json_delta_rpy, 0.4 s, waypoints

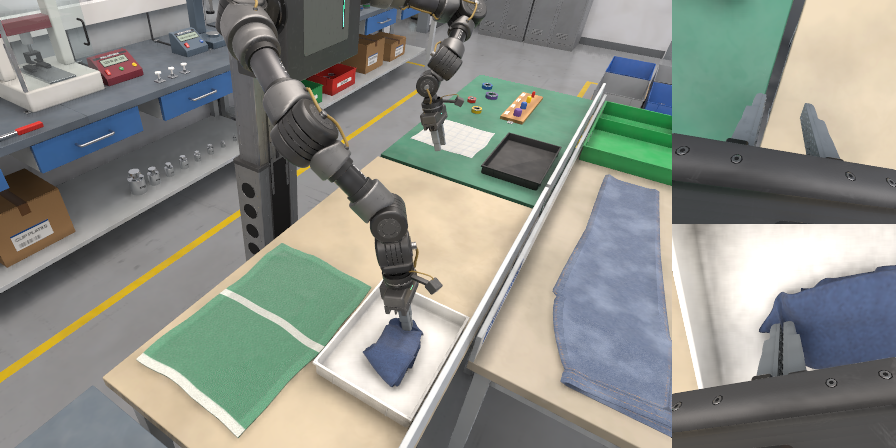R 629 -390 871, 28 0 -96, 17 -98 5, 2. L 406 288 975, 34 3 -94, 9 -100 0, 40. Base. Camera 848 -1076 1692, -42 67 -61, 84 55 3

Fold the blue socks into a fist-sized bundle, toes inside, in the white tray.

{"right": {"position": {"x": 2.7, "y": -18.5, "z": 33.1}, "rotation": {"roll": -5.5, "pitch": -0.6, "yaw": 0.0}, "grip": 0.00}, "left": {"position": {"x": 0.5, "y": -0.4, "z": 0.1}, "rotation": {"roll": 0.0, "pitch": 0.1, "yaw": 0.0}}}
